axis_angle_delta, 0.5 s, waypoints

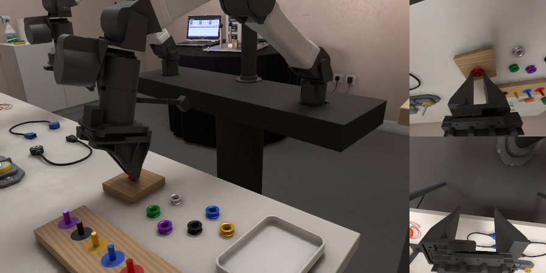R 399 -303 81, 0 -7 -100, -9 99 -7, 75. L 563 237 37, 26 -2 -97, 3 100 -1, 21. Camera 813 703 308, -62 -68 -38, -73 69 -4

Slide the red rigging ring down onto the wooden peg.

right position: 0.0 0.0 0.0
left position: 0.0 0.0 -0.4; gripper: 1.6
